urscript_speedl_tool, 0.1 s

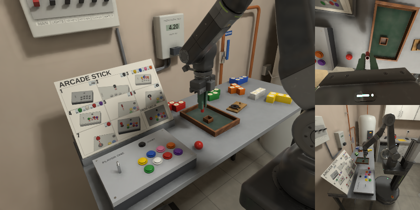R 153 372 686, 1 100 0, 71 -1 70, 12. Base. Camera 1305, -4 46 89, 100 9 0

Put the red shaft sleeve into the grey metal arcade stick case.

speedl(in_tool([0.011, -0.238, -0.013, 0.07, -0.03, 0.09]), a=5)
rq_move(254)
set_base([0.000, 0.000, 0.00])
